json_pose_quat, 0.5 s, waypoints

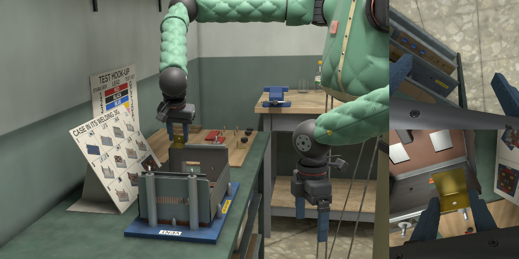R 690 -35 207, -9 -36 -93, 91 -41 8, 39. L 453 457 102, 0 0 -100, 0 100 0, 110. Base. Camera 871 1358 583, -16 -96 -24, -98 18 -4
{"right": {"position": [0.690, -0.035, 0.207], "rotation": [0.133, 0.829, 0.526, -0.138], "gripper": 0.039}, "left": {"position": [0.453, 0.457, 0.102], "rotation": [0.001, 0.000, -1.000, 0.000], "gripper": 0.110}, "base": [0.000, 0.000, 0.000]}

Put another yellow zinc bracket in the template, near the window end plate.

{"right": {"position": [0.690, -0.036, 0.117], "rotation": [0.134, 0.827, 0.529, -0.134], "gripper": 0.029}, "left": {"position": [0.453, 0.456, 0.102], "rotation": [0.001, 0.000, -1.000, -0.001]}}
